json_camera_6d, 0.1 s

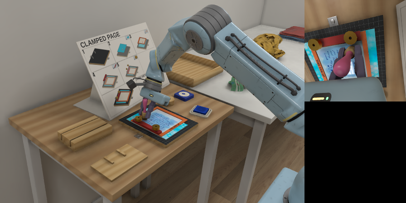R -34 39 1082, -33 94 10, -76 -33 56, 19. Camera 1383, 5 -89 -46
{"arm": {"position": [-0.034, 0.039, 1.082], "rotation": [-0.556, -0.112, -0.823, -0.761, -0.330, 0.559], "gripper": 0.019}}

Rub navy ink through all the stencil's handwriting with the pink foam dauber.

{"arm": {"position": [-0.043, 0.038, 1.089], "rotation": [-0.556, -0.108, -0.824, -0.760, -0.335, 0.556], "gripper": 0.000}}
